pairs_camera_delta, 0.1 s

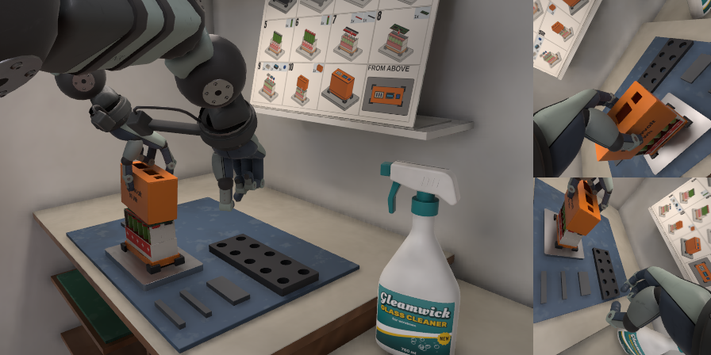R -40 38 587, 2 96 28, 25 -28 93, 11, tips 15 23 90, 15 57 92, 5 36 62, -8 34 55. L -201 8 770, -6 95 30, -79 14 -60, 47, tips 13 -9 104, 20 -68 105, 6 -69 105, -8 -36 46. Base. Camera 378, -2 -96 -28

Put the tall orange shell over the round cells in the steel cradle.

R: position x=+0 y=+0 z=+0 rotation rx=-0.1 ry=+0.0 rz=+0.0 grip=+1 thumb thumb_x=+0 thumb_y=+0 thumb_z=+0 index index_x=+0 index_y=+0 index_z=+0 middle middle_x=+0 middle_y=+0 middle_z=+0 ring ring_x=+0 ring_y=+0 ring_z=+0 | L: position x=-1 y=+6 z=+4 rotation rx=+0.0 ry=+0.0 rz=-0.1 grip=-14 thumb thumb_x=+2 thumb_y=-24 thumb_z=-4 index index_x=-1 index_y=+12 index_z=-1 middle middle_x=+0 middle_y=+10 middle_z=-2 ring ring_x=+0 ring_y=+0 ring_z=+0 | base forward=+0 left=+0 turn_left=+0.0
